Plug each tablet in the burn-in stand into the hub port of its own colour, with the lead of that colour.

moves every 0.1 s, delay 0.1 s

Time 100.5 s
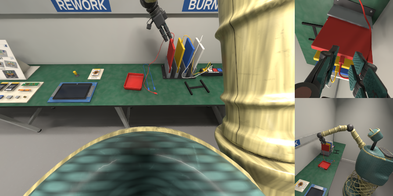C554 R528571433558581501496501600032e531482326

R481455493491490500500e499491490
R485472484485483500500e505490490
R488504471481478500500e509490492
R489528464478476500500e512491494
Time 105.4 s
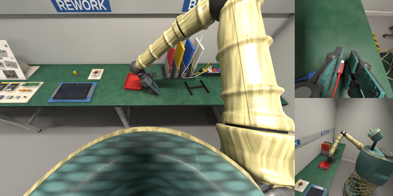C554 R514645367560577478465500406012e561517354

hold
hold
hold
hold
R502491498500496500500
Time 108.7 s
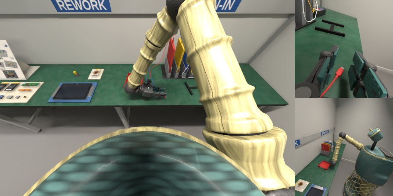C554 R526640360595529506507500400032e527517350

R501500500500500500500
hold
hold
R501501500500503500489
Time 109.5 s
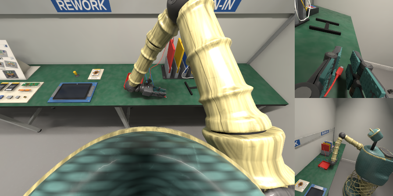C554 R526642360595529493493500400021e528520352

R501504500500504500500
R500504500
R500505500e502506503
R500504500
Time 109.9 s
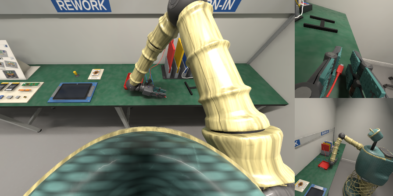C554 R526644361595529490489500401021e529522354

R500503500
R500502499
R500502499
R500502500
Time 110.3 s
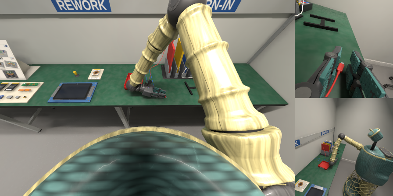C554 R526645360595529490490500401021e529523354

R500502500
R500502500
R500502500
R500500500
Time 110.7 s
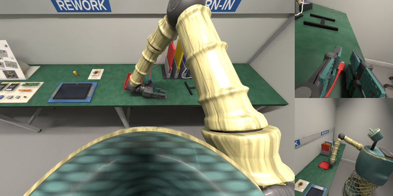C554 R526646361595529490490500401021e529524354

hold
hold
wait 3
R500500500500500500490
R500499500500500500490
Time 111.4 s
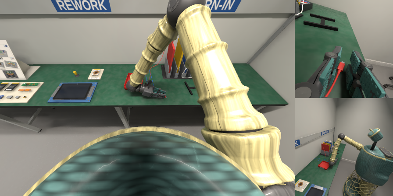C554 R526646360595529490490499401021e529524354

R500499500500500500490
R500499500501500500494
R500500500501500500494
R499500500500500500494
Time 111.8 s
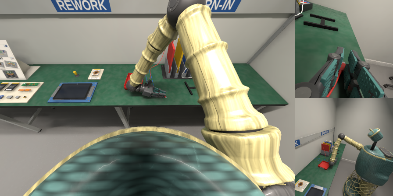C554 R526645361595529490490500401012e529523354

hold
hold
hold
hold
R500485499
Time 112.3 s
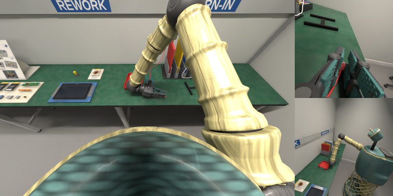C554 R526645361595529490490500401012e528523354

R502470500500500501500e512475491
R511461504500503505500e519459483
R523460508500506509500e527450477
R533464512500507512500e545455479
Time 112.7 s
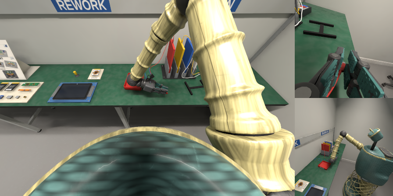C554 R531630362592536486486499401012e536507347

R540470514500507512500e559465483
R545476514501507512500e564474484
R546479514501507511500e564479482
R547482512502506511500e564483480
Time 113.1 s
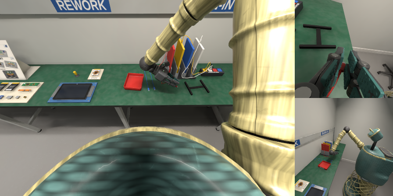C554 R550619369582553477475496403012e564494339

R549485510502505511500e564486477
R550488509503505511500e564490475
R551489508503505511500e564493472
R551491507504504512500e563496469
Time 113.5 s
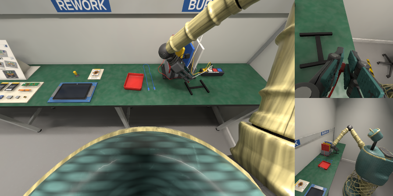C554 R572613373569567473468494405012e593489329

R551493506504503512500e562499466
R551494505504502512500e560503464
R551495505505502512500e559506462
R551496507506502512500e557511462
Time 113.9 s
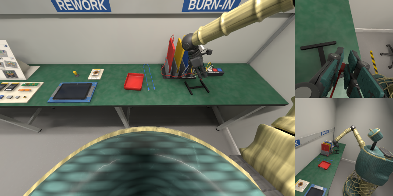C554 R594610376553581475465494406012e620491313

R551497510506500512500e554516463
R550498514506499512500e549520466
R548499519506499512500e545524469
R545501524506498513500e540528475
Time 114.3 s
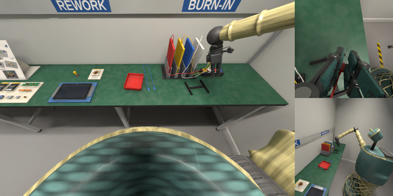C554 R616610383536592483467495406012e643500298

R543502528506497514500e534530481
R539503533507497514500e528531488
R535505537507496514500e523532496
R531506541507495515500e517532504
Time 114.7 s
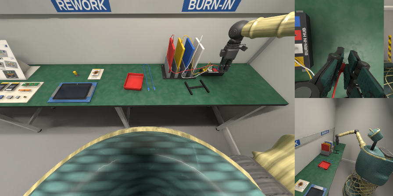C554 R634611398515599492472497404012e656514293

R527508544507494516500e512532510
R525510545507494515500e508533514
R525511545507493515500e504534520
R523515544507493516500e498532526
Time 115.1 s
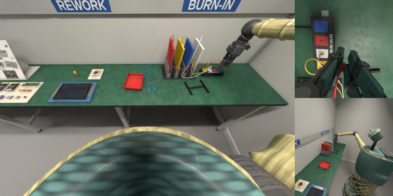C554 R646615417491600501482499402012e659528300

R521519541507493516500e491526531
R514525530505494513500e491525527
R507529517504496509500
R501526507503498504500
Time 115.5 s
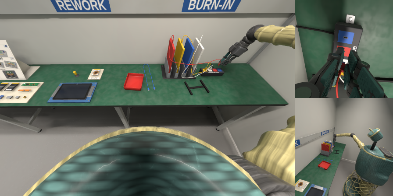C554 R654626430471596506490503401012e656540311

R498518502501499501500
R496509501
hold
hold
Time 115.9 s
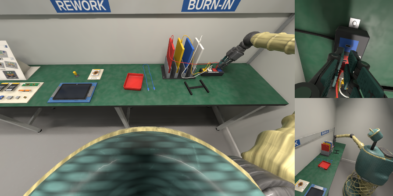C554 R653632431470595506491504400012e655543312

R498498499
hold
hold
hold
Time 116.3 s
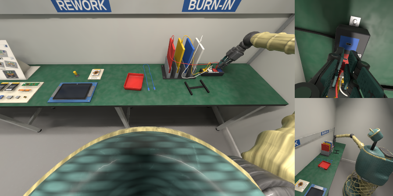C554 R653632431470595506491504400012e656543312

R498501499
R497503498
R498504498
R499504499
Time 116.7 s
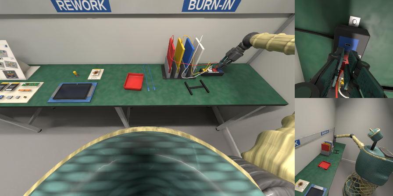C554 R653633430470595506491504400012e656543312

R499504499
hold
R499502500
R499503500
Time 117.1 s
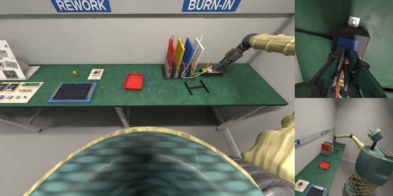C554 R653634430470595506491504400012e656543313

R499503499
R499502497
R499503497500500500500
R500505499
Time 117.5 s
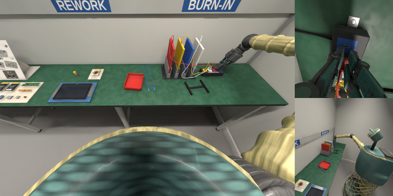C554 R653634430470595507491504401012e657544312

R500506500
R499508500
R499509499
R500511499
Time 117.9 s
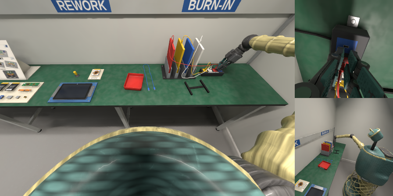C554 R653635430469595507491504401012e657544312

R500512500
R500501501500500500500
R501500500500500499500
hold
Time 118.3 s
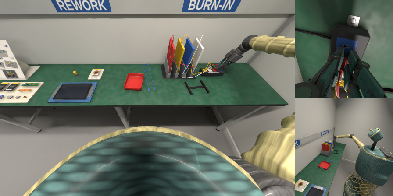C554 R653635430468595507492504400012e657544312

R500500500
hold
hold
R500499500499500499500
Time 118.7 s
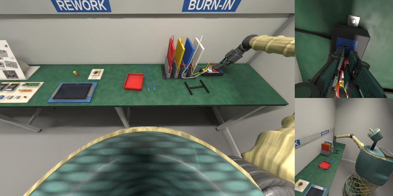C554 R653635430469595507491504400012e657544312

R500497500
hold
hold
hold
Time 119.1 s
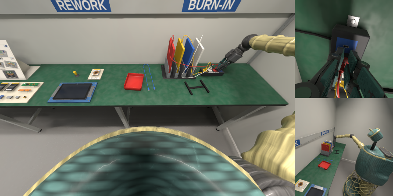C554 R653635430470595506491503400012e656544312

R500497499501500499500
R500497499500500497500
R500498499
R500500499500500499500
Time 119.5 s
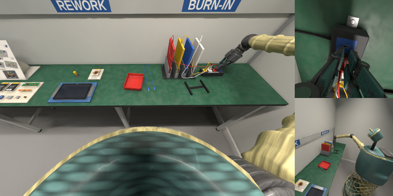C554 R653635430472596506491504400012e656542312

R500502499
R501504499
R500505500
R500507500
